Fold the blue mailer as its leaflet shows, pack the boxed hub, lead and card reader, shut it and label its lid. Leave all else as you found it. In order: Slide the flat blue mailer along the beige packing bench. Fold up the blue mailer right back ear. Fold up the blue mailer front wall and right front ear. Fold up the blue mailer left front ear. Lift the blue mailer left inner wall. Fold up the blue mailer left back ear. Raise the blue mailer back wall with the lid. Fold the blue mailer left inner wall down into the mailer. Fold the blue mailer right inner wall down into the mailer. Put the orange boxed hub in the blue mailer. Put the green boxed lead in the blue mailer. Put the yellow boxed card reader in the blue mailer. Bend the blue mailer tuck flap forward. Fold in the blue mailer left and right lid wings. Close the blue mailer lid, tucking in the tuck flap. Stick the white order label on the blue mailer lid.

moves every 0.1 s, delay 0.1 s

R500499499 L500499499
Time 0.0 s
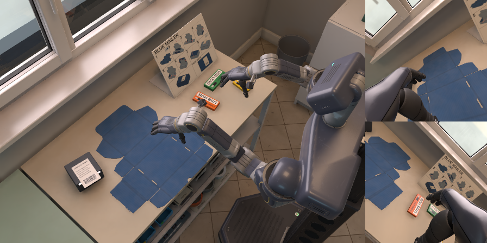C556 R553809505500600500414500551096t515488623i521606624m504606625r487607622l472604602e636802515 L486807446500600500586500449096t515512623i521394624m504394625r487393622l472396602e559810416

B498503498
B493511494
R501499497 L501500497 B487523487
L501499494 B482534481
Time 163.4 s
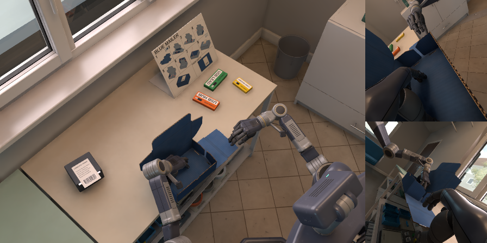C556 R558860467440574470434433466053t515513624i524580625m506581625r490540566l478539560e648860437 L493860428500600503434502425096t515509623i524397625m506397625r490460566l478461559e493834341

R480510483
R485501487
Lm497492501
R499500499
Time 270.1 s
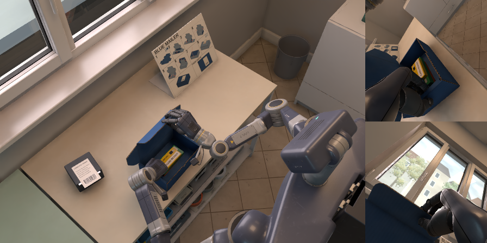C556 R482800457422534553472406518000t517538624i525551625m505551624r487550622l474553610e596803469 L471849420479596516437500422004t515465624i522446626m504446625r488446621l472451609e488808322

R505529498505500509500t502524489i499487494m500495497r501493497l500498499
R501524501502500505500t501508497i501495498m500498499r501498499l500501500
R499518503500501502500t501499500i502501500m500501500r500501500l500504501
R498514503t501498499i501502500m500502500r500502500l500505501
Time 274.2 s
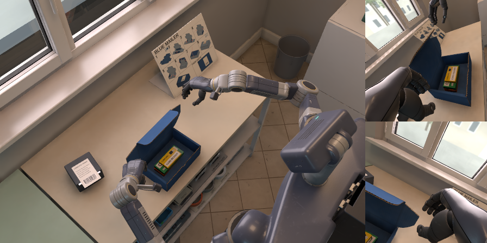C556 R505799484464593490422476558032t515523625i521570625m504570625r488571621l473573609e618786479 L460816406515596523507522403029t515475624i521431626m504431625r487430621l473429609e488806309

R486520517483499503500 L484486503502485490500
R485524508483499503500t500499500 L484488507501485490500r500499500
R486526498484499503500 L484490509501485490500
R487526491486499503500 L485491511502485490500t500501500m500499500l500499500
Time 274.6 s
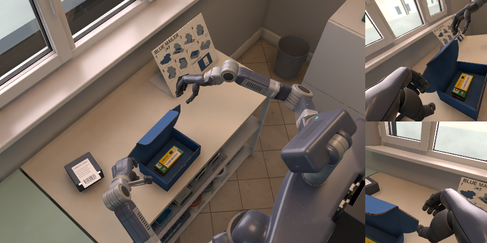C556 R497809491460584462421490561033t515523625i521571625m504571625r488572621l473574609e611793477 L452810408525592530535521409031t515476624i521430626m504430625r487430621l472428609e486803311

R489523488492500502500e491512493 L486491512502485490500
R491518488 L486492513502485490500i500499500
R496509493 L487495515502485490500
L489499516502485490500t500501500r500499500l500499500
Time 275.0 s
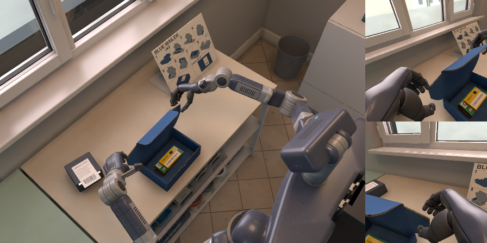C556 R492818486459578454421495561034t514522625i521571625m504571625r488572621l473574609e608797474 L445806414532586540558516420032t515477624i521430626m503430625r487429621l472427609e483801315

R501499499 L493504516502485490500e497499508
L498510517502486491500m501499500
L505517517501489493500
L510522516501492495500t500501500i500499500m500499500l500499500
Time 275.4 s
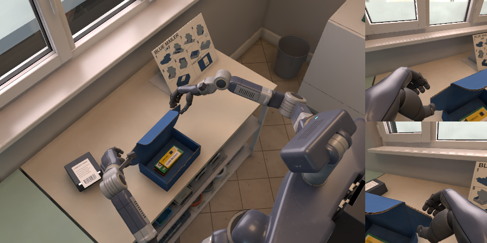C556 R492818486459579454421495561034t514522625i521571625m504571625r488572621l473574609e609797474 L443808421534581548574509433033t515477624i521429626m504429625r487428621l472427609e483802318

L511521514
L509517511500499499500
L505510505
L502503501
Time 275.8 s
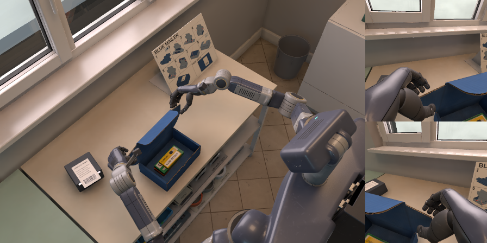C556 R492818486459579454421495561034t514522625i521571625m504571625r488572621l473574609e609797474 L446817427535579551579505438035t515478624i521428626m504428625r487428621l472426609e486806321

hold
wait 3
L500498499
hold
L501499499
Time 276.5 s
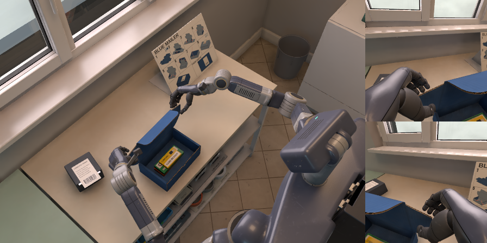C556 R492818486459579454421495561034t514522625i521571625m504571625r488572621l473574609e609797474 L446818428535579551579505438035t515478624i521428626m504428625r487428621l472426609e486807321

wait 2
Rt501505500i500496500m500496500r500496500l500496500 Lt500496500i500505500m500504500r500504500l500504500
Rt501506500i500495500r500495500 Lt500495500i500506500l500505500
Ri500495500m500495500r500495500l500496500 Li500506500m500505500r500505500l500505500
Rt500505500i500495500m500495500r500495500l500495500 Lt500496500i500506500m500505500r500505500l500505500
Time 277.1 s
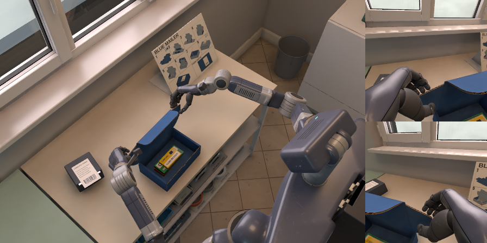C556 R492818486459579454421495561027t515526625i521568625m504568625r488568621l473571609e609797474 L447818428535579551579505438028t515475624i521432626m504431625r487431621l472429609e486807321

Rt500504500i500495500m500495500r500495500l500495500 Lt500496500i500506500m500505500r500505500l500505500
Rt500504500i500495500m500495500r500495500l500495500 Lt500496500i500506500m500505500r500505500l500505500
Rt500505500i500495500m500495500r500495500l500494500 Lt500496500i500506500m500505500r500505500l500505500
Rt500505500i500495500m500495500r500495500l500494500 Lt500496500i500506500m500505500r500505500l500505500
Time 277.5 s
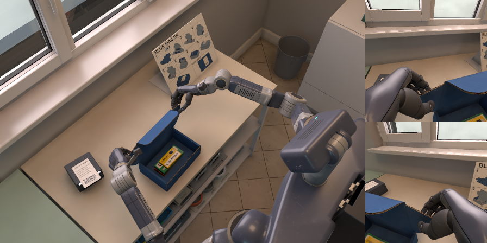C556 R492818486459579454421495561014t515532625i521561625m504561625r488562622l473564609e609797474 L447818428535579551579505438016t515470624i521440626m504438625r487438621l472436609e486807321

Rt500505500i500495500m500495500r500495500l500494500 Lt500496500i500506499m500505500r500505500l501505500
Rt500505500i500495500m500495500r500495500l500494500 Lt500496500i500507499m500505500r500505500l501505500
Rt499505500i500495500m500495500r500495500l500494500 Lt500496500m500505500r500505500l500505500
Rt499505500i500495500m500495500r500495500 Lt500496500i500499500m500505500r500505500l500505500
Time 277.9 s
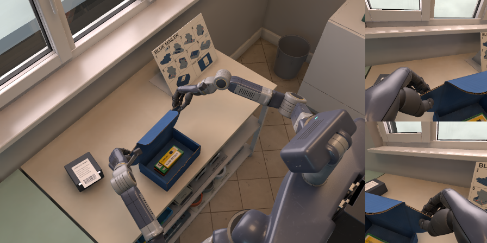C556 R492818486459579454421495561004t516537625i521556626m504556625r488556622l473557610e609797474 L447818428535579551579505438005t515465624i521447625m504444625r487444621l473442609e486807321

R501500499500501500500t500506498i500497499m500500499r500495500l500496500 L501499498500498500500t500499500i500501500m501500500r500506500l500505500
R503500497500507500500t502514494i500494497m500498498 L504500496500492500500t501492497i500505498m500501499r500505500l500505500
R506501493499515500500t503521490i499491495m501496497r500497499 L508500495500485500500t501485494i499510496m500502498r501504499
R508500491499518500500t502521491r501496498 L510500494501482500500t502480492i499512495m500504498r501504498
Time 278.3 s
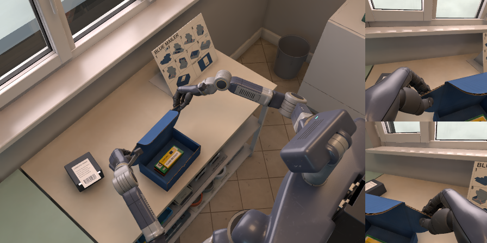C556 R493818486456579457426495567000t516540624i521553625m504554625r487552622l473551610e611799473 L447818427531579554584505445000t516463624i521448625m504447625r487450622l472449609e489809320

R507500491499518501500i499489496m500495498r501495498l500499500 L510500494501482500500r501505498e513513497
R506500491499518501500e503512491 L509500495501482499500r501505498l500501500
R505501491499519501500e498513490 L509500496501482499500
R505501491499519500500 L510501497501482499500
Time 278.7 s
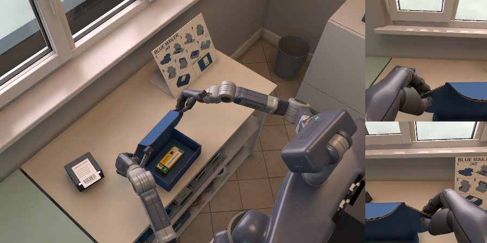C556 R495818483444578470447495585000t515540624i521553625m504553625r487552622l473551610e613804469 L450818425515578561595505470000t515462624i522449625m504448624r487449622l472450609e495815319

R505501490498518500500 L511501497501481499500m500503498
R504502490498518501500 L510501498501481499500
R504502490499519501500 L510501499500481499500
R504503488499519500500e483510490 L513502499500482499500
